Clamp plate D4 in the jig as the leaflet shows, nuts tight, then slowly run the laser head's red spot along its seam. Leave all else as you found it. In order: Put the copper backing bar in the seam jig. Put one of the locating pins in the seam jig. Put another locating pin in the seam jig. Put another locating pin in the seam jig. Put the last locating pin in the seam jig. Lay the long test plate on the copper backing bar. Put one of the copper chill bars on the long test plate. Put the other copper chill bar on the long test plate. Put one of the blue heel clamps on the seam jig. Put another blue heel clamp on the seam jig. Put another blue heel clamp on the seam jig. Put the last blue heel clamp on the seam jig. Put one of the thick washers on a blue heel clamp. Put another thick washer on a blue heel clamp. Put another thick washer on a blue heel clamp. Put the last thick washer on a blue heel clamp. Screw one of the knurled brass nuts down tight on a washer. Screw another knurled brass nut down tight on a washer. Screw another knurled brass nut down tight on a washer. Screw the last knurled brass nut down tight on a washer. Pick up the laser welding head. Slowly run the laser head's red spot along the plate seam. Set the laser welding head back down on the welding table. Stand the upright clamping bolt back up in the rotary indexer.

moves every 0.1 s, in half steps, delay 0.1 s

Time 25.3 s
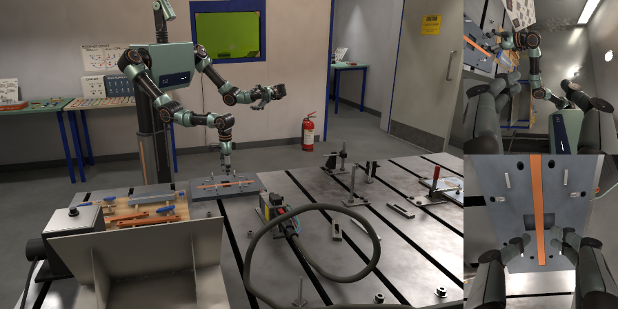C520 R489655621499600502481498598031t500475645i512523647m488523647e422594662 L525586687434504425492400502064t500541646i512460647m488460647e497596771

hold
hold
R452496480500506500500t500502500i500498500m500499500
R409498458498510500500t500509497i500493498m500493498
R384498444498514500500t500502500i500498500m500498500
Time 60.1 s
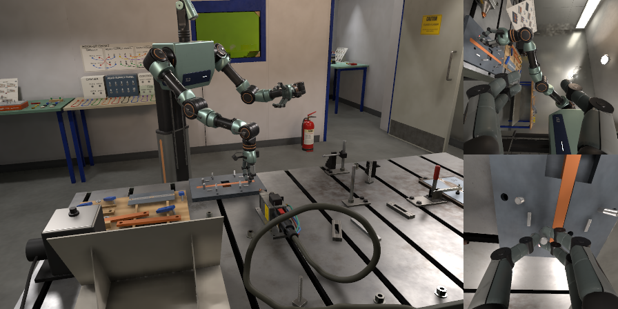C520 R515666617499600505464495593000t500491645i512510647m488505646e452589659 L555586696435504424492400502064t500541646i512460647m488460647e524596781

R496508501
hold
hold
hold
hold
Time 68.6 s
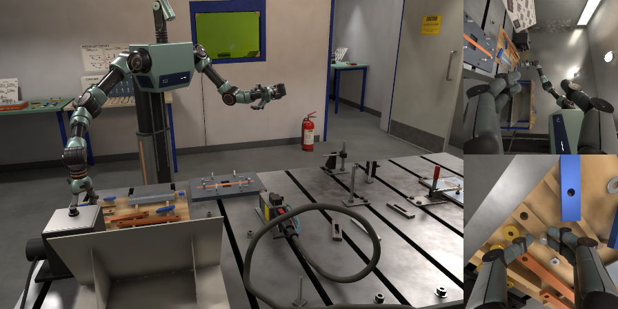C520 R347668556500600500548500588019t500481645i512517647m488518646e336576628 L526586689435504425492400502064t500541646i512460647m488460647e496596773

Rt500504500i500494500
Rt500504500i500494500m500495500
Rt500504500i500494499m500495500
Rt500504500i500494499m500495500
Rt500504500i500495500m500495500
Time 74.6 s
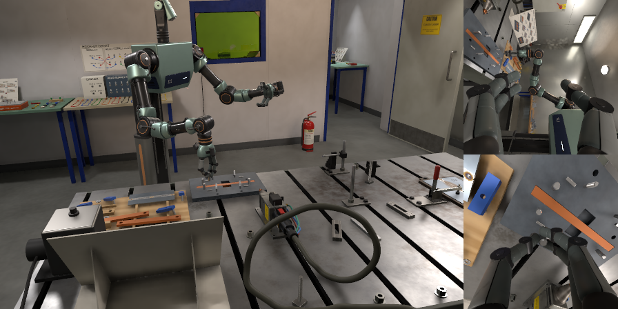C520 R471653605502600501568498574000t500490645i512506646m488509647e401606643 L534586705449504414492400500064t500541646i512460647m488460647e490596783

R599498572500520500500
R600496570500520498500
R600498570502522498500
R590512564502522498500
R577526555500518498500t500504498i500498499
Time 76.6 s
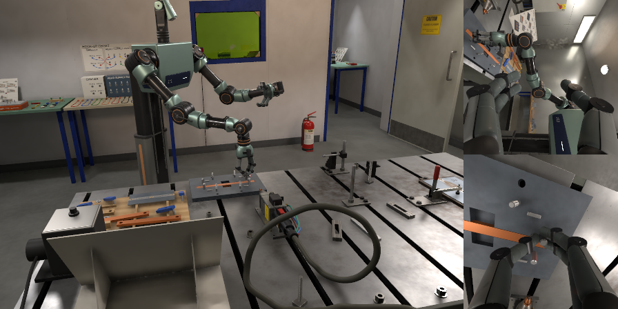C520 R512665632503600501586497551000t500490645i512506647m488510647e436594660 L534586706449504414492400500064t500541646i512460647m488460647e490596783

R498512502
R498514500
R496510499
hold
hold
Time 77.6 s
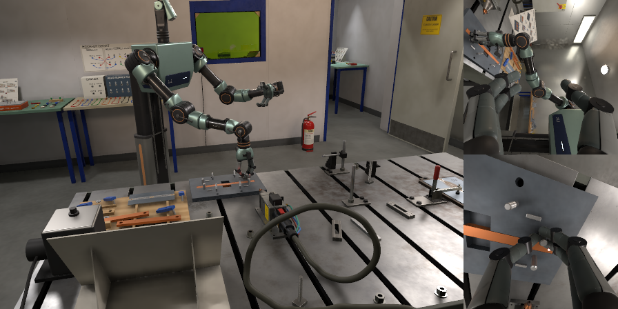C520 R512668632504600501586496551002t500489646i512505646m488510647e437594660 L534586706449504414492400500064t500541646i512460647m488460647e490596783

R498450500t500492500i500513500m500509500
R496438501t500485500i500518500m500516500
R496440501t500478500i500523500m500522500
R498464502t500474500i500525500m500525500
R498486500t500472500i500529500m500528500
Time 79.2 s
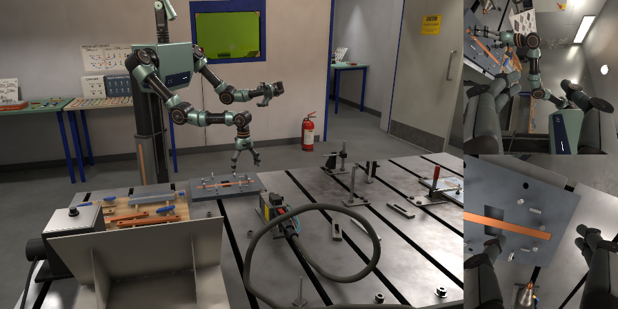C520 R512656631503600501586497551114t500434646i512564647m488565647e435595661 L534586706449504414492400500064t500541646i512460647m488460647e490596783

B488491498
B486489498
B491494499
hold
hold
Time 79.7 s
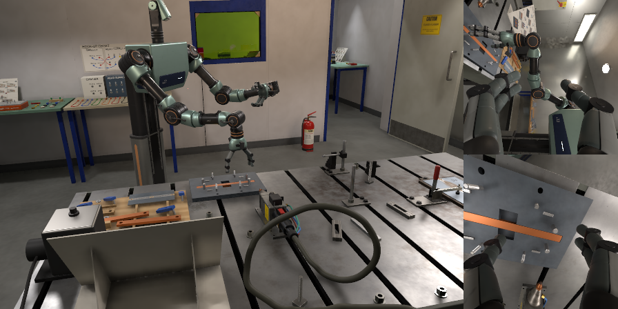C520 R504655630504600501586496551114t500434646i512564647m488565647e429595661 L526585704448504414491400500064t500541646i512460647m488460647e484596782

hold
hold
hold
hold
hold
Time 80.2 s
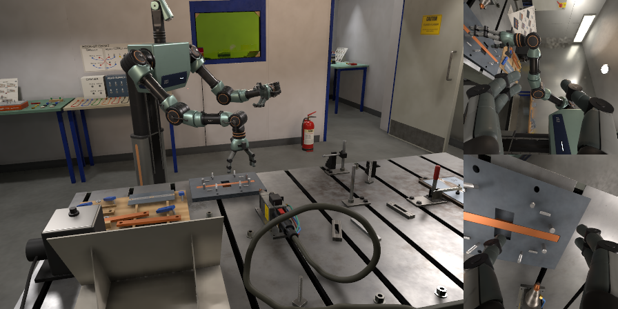C520 R506656630503600501586497551114t500434646i512564647m488565647e430595661 L529586704448504414492400500064t500541646i512460647m488460647e485596782

hold
hold
R456500484500484500500
R406498465498468500500
R377498455498460500500
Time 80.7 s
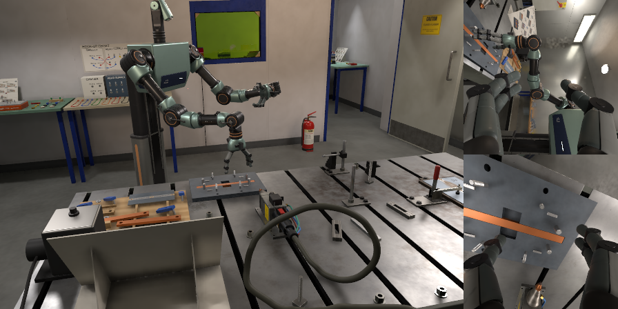C520 R503656629503600501584497554114t500434646i512564647m488565647e427597660 L529586704448504414492400500064t500541646i512460647m488460647e485596782

R371496453500456502500
R371500451500456502500
R375500451498456502500
R379500454498456502500
R373500453499454504500
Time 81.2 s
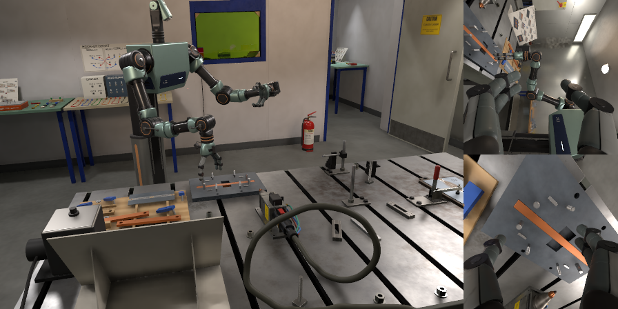C520 R467656615503600500553498585114t500434646i512564647m488565647e399609653 L528586704448504414492400500064t500541646i512460647m488460647e485596782

R373498453500456502500
R373498453500456502500
R373498453500456502500
R375500451500456502500
R381498454500458502500
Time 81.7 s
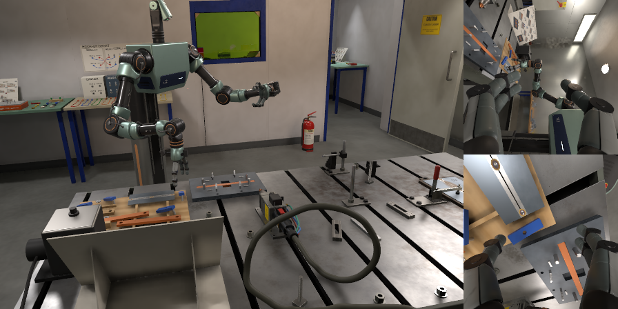C520 R437656603501600500518500598114t500434646i512564647m488565647e363602635 L528586704448504414492400500064t500541646i512460647m488460647e485596782

R392498460500462500500
R404502465500468500500
R413512468500470502500
R440512478500478502500
R471504490
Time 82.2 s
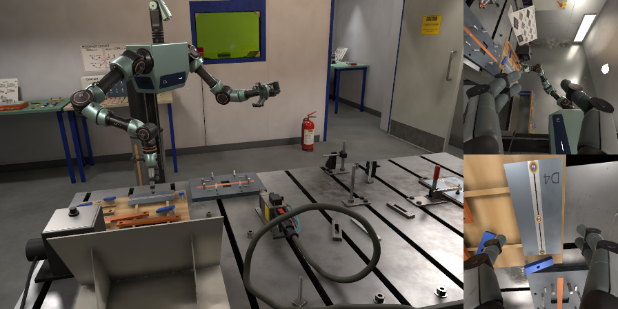C520 R407658592500600500482500598114t500434646i512564647m488565647e338571616 L528586704448504414492400500064t500541646i512460647m488460647e485596782

hold
hold
L497498504
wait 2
R497498504
hold
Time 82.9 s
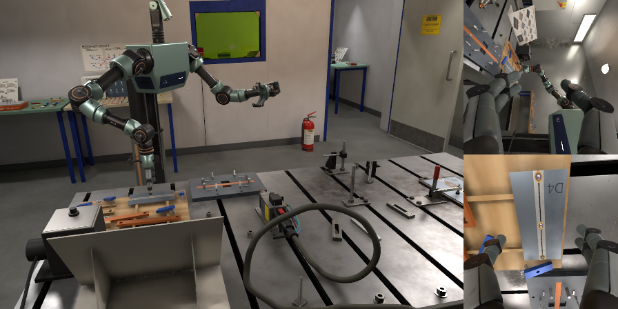C520 R406658591500600500480500598114t500434646i512564647m488565647e337566614 L528586704448504414492400500064t500541646i512460647m488460647e485596782

hold
R498502502
R498518502
R496536501
R496544503
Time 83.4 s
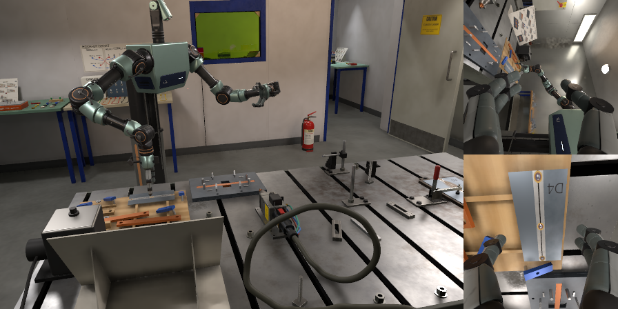C520 R406660591500600500480500598114t500434646i512564647m488565647e337569615 L528586704448504414492400500064t500541646i512460647m488460647e485596782

R497544504
R500538502
R498534502500500500500
R498520502
hold
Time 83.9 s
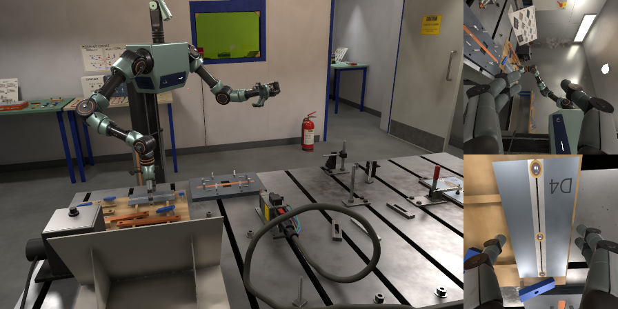C520 R405671591500600500480499598114t500434646i512564647m488565647e339583624 L528586704448504414492400500064t500541646i512460647m488460647e485596782

hold
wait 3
R500496500
hold
hold
R500498502
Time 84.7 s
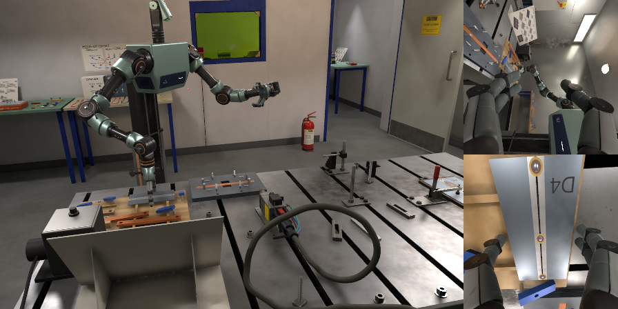C520 R405672591500600500480500598114t500434646i512564647m488565647e339584625 L528586704448504414492400500064t500541646i512460647m488460647e485596782

hold
Rt500505500i500497500m500496500
Ri500496500m500495500
Ri500496500m500495500
Rt500502500i500496500m500495500
Ri500496500m500495500
Rt500502500i500496500m500495500
Rt500503500i500496500m500495500
Rt500503499i500496500m500499500
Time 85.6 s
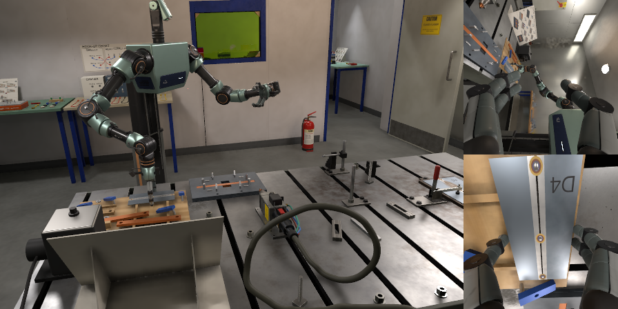C520 R405672591500600500480500598101t500439646i512558647m488557647e340584625 L528586704448504414492400500064t500541646i512460647m488460647e485596782

Rt500503499i500496500
Rt500502500i500498500m500496500
Rt500512502i500491501m500489501
Rt500521501i500484501m500482501
Rt500524500i500482500m500480500
Rt500525499i500480500m500479500
hold
Rm500479500
hold
R498492502
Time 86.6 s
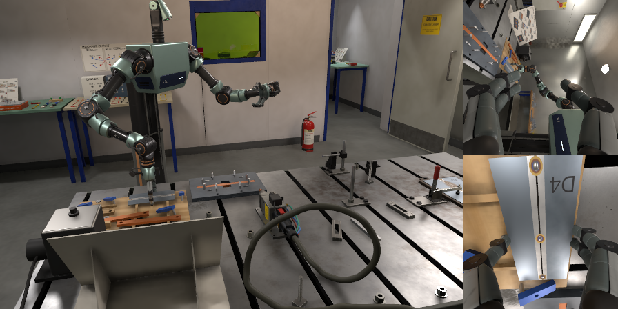C520 R405672591500600500480500598094t500443646i512554647m488554647e340584625 L528586704448504414492400500064t500541646i512460647m488460647e485596782

R498468500
R502440502
R519420509
R538414517
R563442527
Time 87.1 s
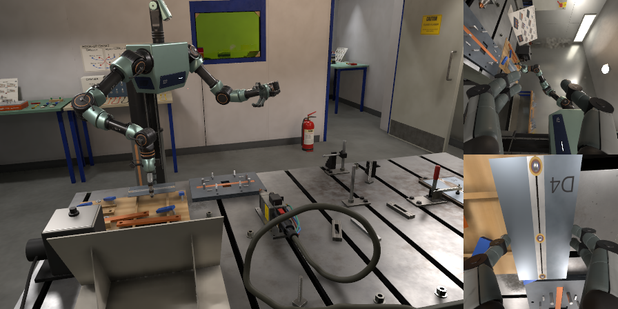C520 R407662591500600500480500598094t500443646i512554647m488554647e338575618 L528586704448504414492400500064t500541646i512460647m488460647e485596782

R582478533
R602494540
R611494543498500500500
R613494543
R617494546
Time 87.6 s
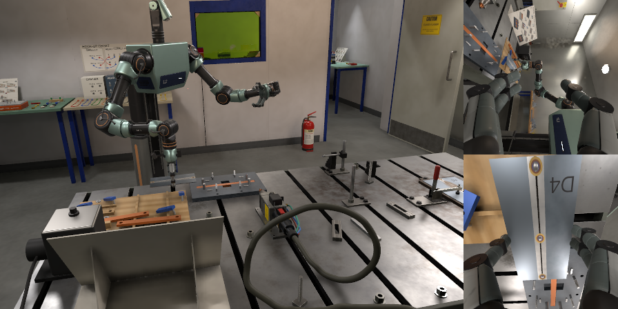C520 R433655601500600500480500598094t500443646i512554647m488554647e355597629 L528586704448504414492400500064t500541646i512460647m488460647e485596782

R615496545
R617496546
R617496546
R615494544
R615496544
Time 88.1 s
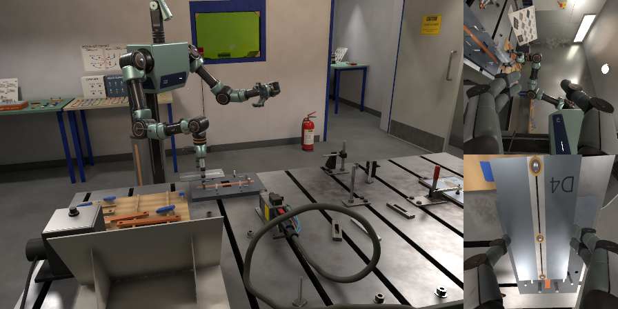C520 R464656612499600500480500598094t500443646i512554647m488554647e391609648 L528586704448504414492400500064t500541646i512460647m488460647e485596782

R613498543
R588512536
R554534521498500498500
R523538509
R504518503
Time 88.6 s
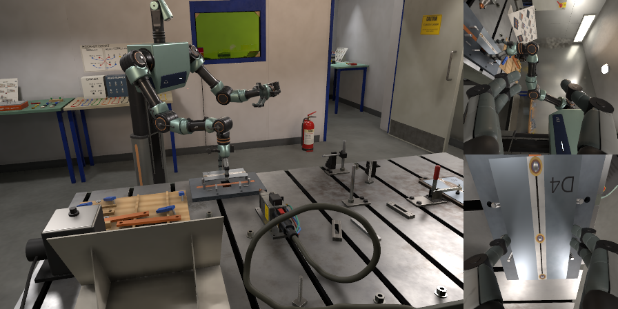C520 R487660621499600499480501598094t500443646i512554647m488554647e415604657 L529586704448504414492400500064t500541646i512460647m488460647e485596782

hold
hold
hold
hold
R501498496
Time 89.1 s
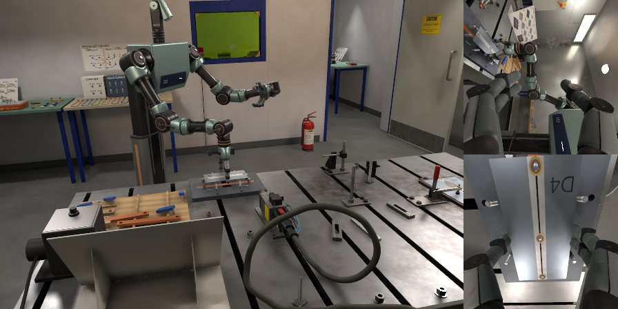C520 R487663621500600499480501598094t500443646i512554647m488554647e416604658 L528586704448504414492400500064t500541646i512460647m488460647e485596782

R501500494502500502500
R501500496
R498500500
R498500500
R498500502
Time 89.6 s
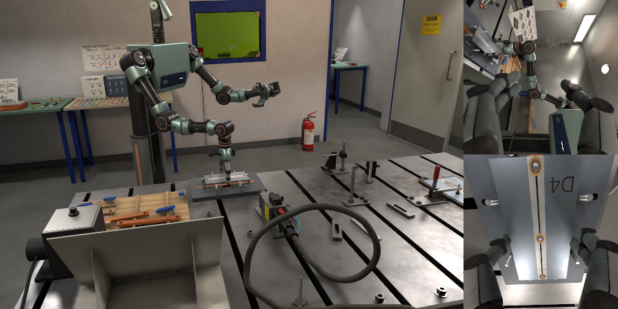C520 R488664620499600500480500598094t500443646i512554647m488554647e417603657 L529586704448504414492400500064t500541646i512460647m488460647e485596782

R498502502
R498504502
R498508500
R498512500
R498514500
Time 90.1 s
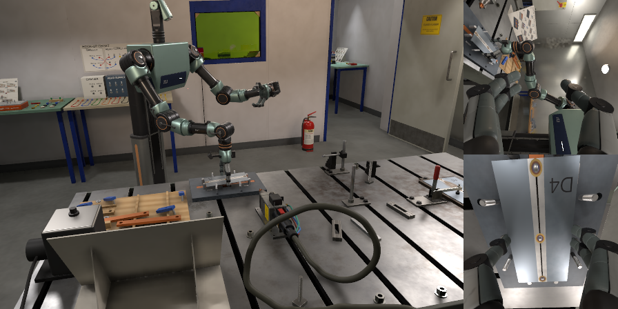C520 R488667620499600500480500598094t500443646i512554647m488554647e417603657 L528586704448504414492400500064t500541646i512460647m488460647e485596782

R498512502
R496506501
hold
hold
hold
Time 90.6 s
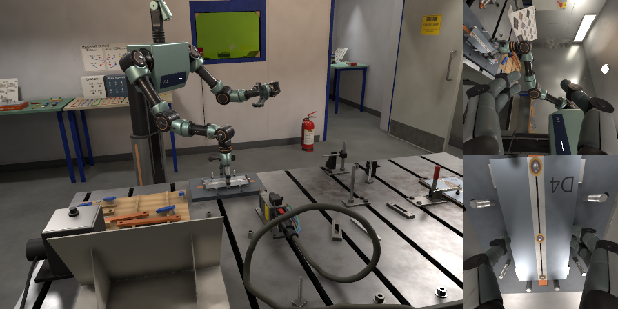C520 R488669620499600500480500598094t500443646i512554647m488554647e417602656 L528586704448504414492400500064t500541646i512460647m488460647e485596782

hold
R498496500500502500500t500518500i500486500m500485500
Rt500513500i500490500m500488500
Rt500509500i500493500m500491500
R498494502t500507501i500495500m500493500
Rt500506501i500496500m500495500
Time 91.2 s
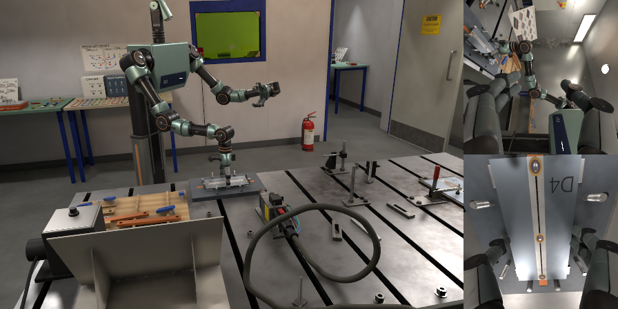C520 R488670620499600500481499598095t500442645i512554647m488554646e417602656 L528586704448504414492400500064t500541646i512460647m488460647e485596782

Rt500505501i500497500m500496500
Rt500504500i500498500
R498502502t500503500i500498500m500497500
hold
R498498500
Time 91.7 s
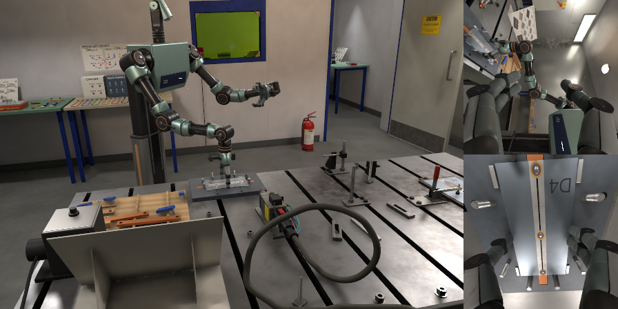C520 R488669620499600500481500598088t500446646i512552647m488551646e417602656 L528586704448504414492400500064t500541646i512460647m488460647e485596782

Ri500498500
Rm500498500
R496500499
Rt500499500i500501501m500501501
Rt500496500i500505501m500505501
Rt500495499i500507500m500508500
R498496502t500495500m500508500
R498474502i500504499m500508499
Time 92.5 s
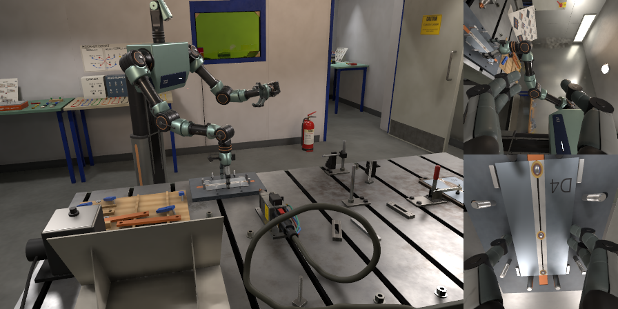C520 R488669620499600500481499598094t500443646i512555647m488554647e417602656 L528586704448504414492400500064t500541646i512460647m488460647e485596782

R500446502t500499500m500504500
R498434502i500501500m500501500
R498438502
R498460500
Rm500499500
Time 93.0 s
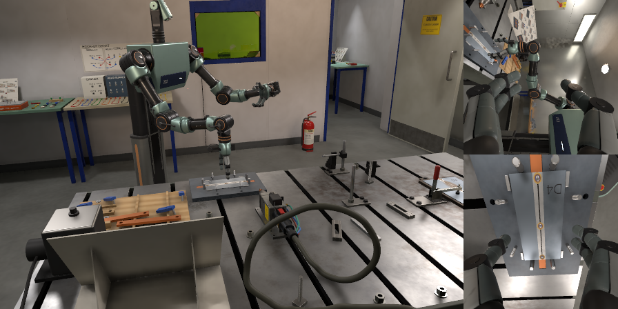C520 R488656621499600500481500598099t500442646i512558647m488558647e417603657 L528586704448504414492400500064t500541646i512460647m488460647e485596782

R498498500
hold
R490498497t500504500i500496500m500496500
R457498472t500512500i500488500m500488500
R420498447t500511500i500488500m500488500
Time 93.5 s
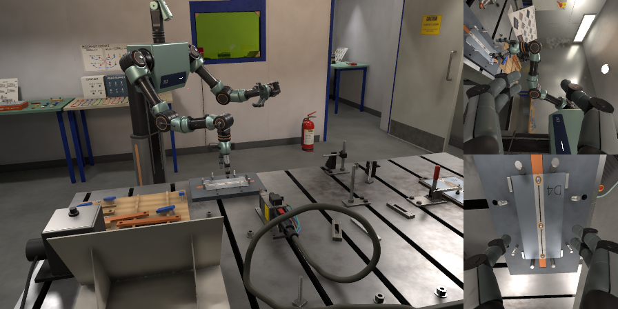C520 R488656620499600500481500598098t500442645i512557647m488557647e417603656 L529586704448504414492400500064t500541646i512460647m488460647e485596782

R396498430t500508500i500488500m500488500
R389498427t500504500i500488500m500488500
R387498425t500503500i500488500m500488500
R391498427t500505500i500488500m500488500
R393498427t500507500i500488500m500488500
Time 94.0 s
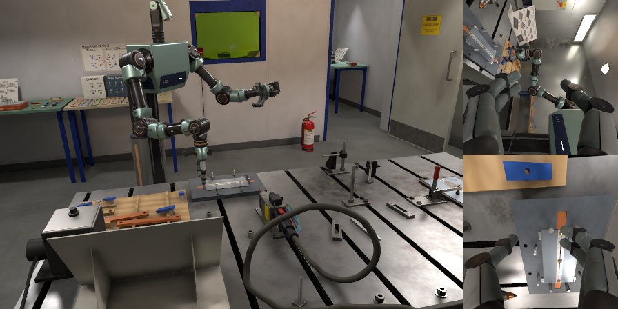C520 R462655603499600500481500598068t500454646i512539647m488539647e394606642 L528586704448504414492400500064t500541646i512460647m488460647e485596782

R392498429t500509500i500495500m500495500
R390498429t500512500i500495500m500495500
R389498427500500498500t500512500
R389498427t500499500i500497500
R391498427t500502500
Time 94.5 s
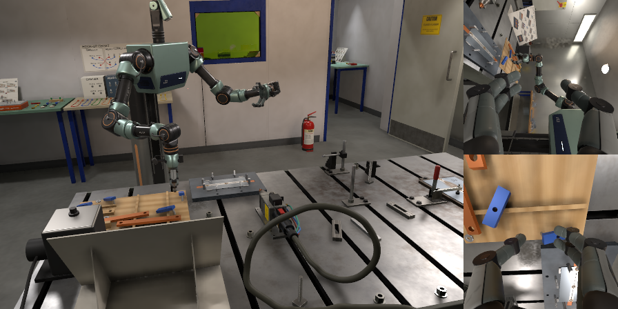C520 R431655581500600500481500598043t500469646i512529647m488529647e366596624 L528586704448504414492400500064t500541646i512460647m488460647e485596782

R389498427t500502500m500499500
R390496429
R392496429t500501500
R392496429t500502500
R390498429
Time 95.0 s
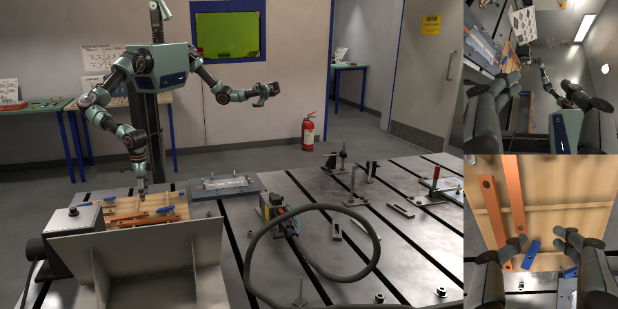C520 R402655561500600500481500598041t500470646i512527647m488528647e347574612 L528586704448504414492400500064t500541646i512460647m488460647e485596782

R394500432
R415514444
R437526459
R470522484
R488508498
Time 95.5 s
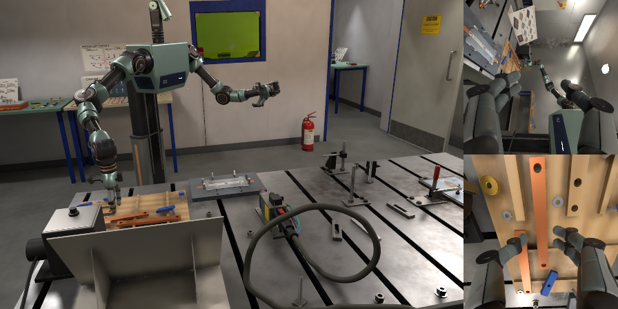C520 R380659545500600501481499598039t500471646i512527647m488528647e345568609 L528586704448504414492400500064t500541646i512460647m488460647e485596782

hold
hold
hold
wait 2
R501498504
hold
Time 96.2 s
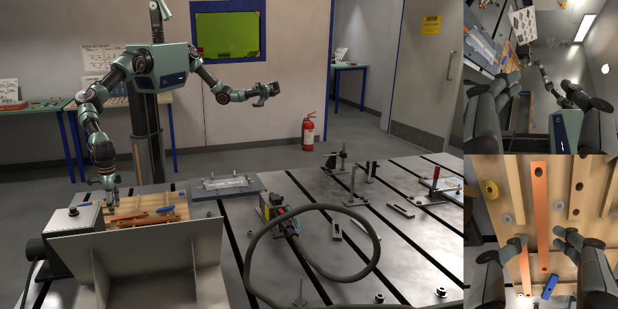C520 R379660545500600500481500598039t500471646i512527647m488528647e346569610 L528586704448504414492400500064t500541646i512460647m488460647e485596782

hold
hold
R495520505501500494500
R493544505502498488500
R496554503
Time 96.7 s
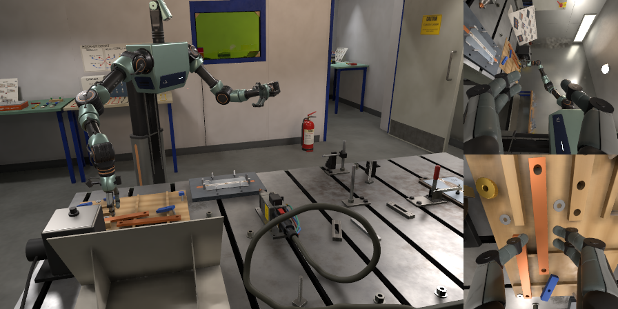C520 R379662545501600501481500598039t500471646i512527647m488528647e346570610 L528586704448504414492400500064t500541646i512460647m488460647e485596782

R500544502498500498500
R501526504
R499506504
hold
hold
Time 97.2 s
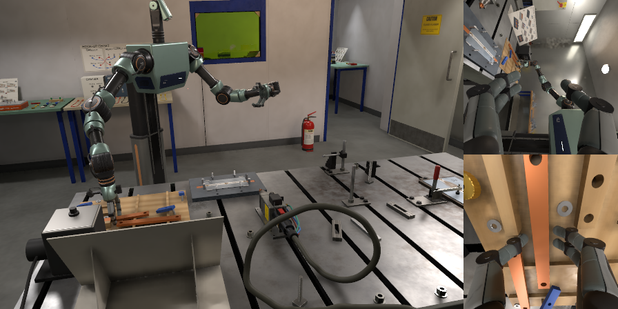C520 R379672546505600501480500598039t500471646i512527647m488528647e351578613 L528586704448504414492400500064t500541646i512460647m488460647e485596782

hold
hold
Rt500506500i500495500m500495500
hold
Rt500506500i500495500m500495500
Rt500506500i500495500m500495500
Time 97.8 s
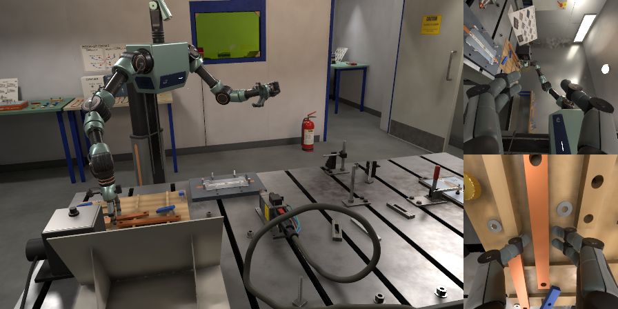C520 R379671546505600501480500598032t500475646i512524647m488525647e351578613 L528586704448504414492400500064t500541646i512460647m488460647e485596782

Rt500506500i500495500m500495500
Rt500506500i500495500m500495500
Rt500500499i500495500m500495500
Rt500506498i500496499m500496499
Rt500516494i500489496m500489496
Rt500525489i500483493m500484493
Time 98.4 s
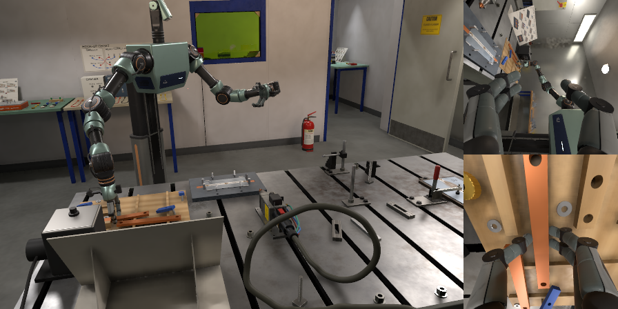C520 R379671546505600501480500598023t500479646i512519647m488519647e351578613 L528586704448504414492400500064t500541646i512460647m488460647e485596782

R500498502t500526487i500482492m500482492
Rt500526487i500481492m500481492
Rt500525488m500481493
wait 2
R498466502
R497436504
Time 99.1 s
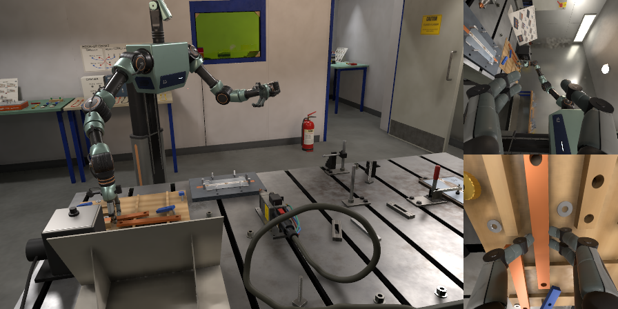C520 R379671546505600501480500598020t500482645i512519646m488519646e351578613 L528586704448504414492400500064t500541646i512460647m488460647e485596782

R512416514
R536414533500500500500
R567442557
R591474575502500500500
R602494580502500500500
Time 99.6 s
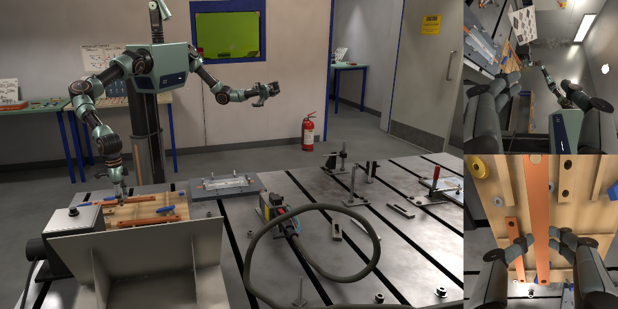C520 R386656552504600500480501598020t500482645i512519646m488519647e341560608 L528586704448504414492400500064t500541646i512460647m488460647e485596782

R601494578
R602494580500500500500
R600494580500500502500
R599494578
R601494578
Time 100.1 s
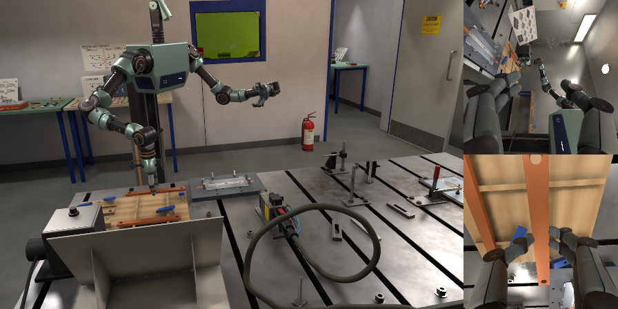C520 R416656574502600501481500598020t500482645i512519646m488519647e347577614 L528586704448504414492400500064t500541646i512460647m488460647e485596782

R602494580
R599494578500502502500
R600494580
R600494580502500500500
R600496580
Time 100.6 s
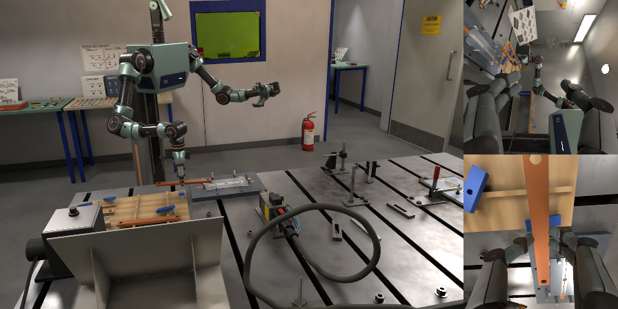C520 R440656593501600501482499598020t500482645i512519646m488519647e369601630 L528586704448504414492400500064t500541646i512460647m488460647e485596782

R600496580500500500500
R600494580
R602494580500500502500
R597494575
R595498575
